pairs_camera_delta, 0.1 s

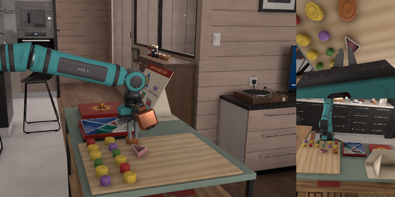R -60 147 1275, -2 97 23, 94 -6 34, 14. Camera 512, 1 -97 -23

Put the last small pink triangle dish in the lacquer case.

position x=+9 y=+14 z=-10 rotation rx=-0.4 ry=+2.8 rz=+0.5
